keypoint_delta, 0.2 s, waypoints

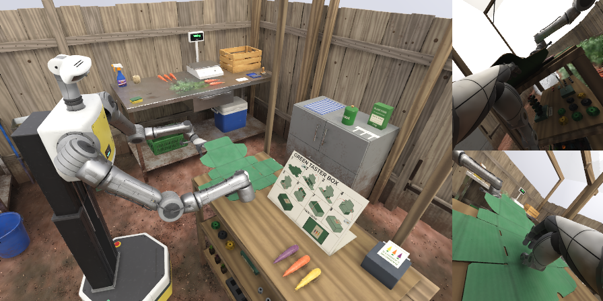R 72 927 1033, -1 85 53, -2 -53 85, 20, tips 17 38 132, 25 74 135, 6 74 135, -11 75 131. L -122 984 1338, 45 76 -47, -52 65 55, 104, tips 6 39 114, 25 -142 112, 7 -143 112, -11 -143 108. Base. Camera 1822, 0 57 82, 100 0 0

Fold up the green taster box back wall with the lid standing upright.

R499511502498514479498485524t495472504i500500500m500499500 L517459473496502506499507503t500500501i500500500m500500500r500501501
